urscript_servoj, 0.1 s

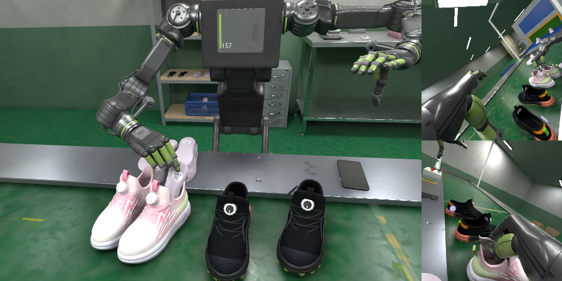R joints 33 31 -23 78 91 -60 -44, 556 -146 117, 6 50 -87, 60 67 43, 0, tips 15 41 124, 17 53 125, 7 45 63, -10 42 56, -22 42 51. L joints 38 91 -48 110 165 -26 -83, 470 307 295, 45 -44 -77, -54 56 -63, 96, tips 15 36 106, 21 -130 107, 4 -130 108, -13 -131 104, -31 -124 84. Torso joints 442. Camera 1147 40 513, -88 -13 -46, -13 99 -3
servoj([0.5754, 0.5416, -0.4091, 1.3570, 1.5907, -1.0446, -0.7633]) # right
rq_move(255) # right
set_thumb([0.015, 0.041, 0.124]) # right
set_index([0.017, 0.053, 0.125]) # right
set_middle([0.007, 0.045, 0.063]) # right
set_ring([-0.010, 0.042, 0.056]) # right
set_little([-0.022, 0.042, 0.051]) # right
servoj([0.6718, 1.5898, -0.8315, 1.9135, 2.8711, -0.4546, -1.4425]) # left
rq_move(0) # left
set_thumb([0.015, 0.036, 0.106]) # left
set_index([0.021, -0.130, 0.107]) # left
set_middle([0.004, -0.130, 0.108]) # left
set_ring([-0.013, -0.131, 0.104]) # left
set_little([-0.031, -0.124, 0.084]) # left
set_torso([0.442])

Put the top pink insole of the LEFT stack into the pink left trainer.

servoj([0.5569, 0.5566, -0.4076, 1.4074, 1.5791, -1.0354, -0.7269]) # right
set_thumb([0.019, 0.068, 0.110]) # right
set_index([0.022, 0.026, 0.111]) # right
set_ring([-0.011, 0.043, 0.056]) # right
set_little([-0.022, 0.041, 0.051]) # right
servoj([0.6719, 1.5918, -0.8319, 1.9151, 2.8740, -0.4542, -1.4447]) # left
set_little([-0.031, -0.126, 0.084]) # left
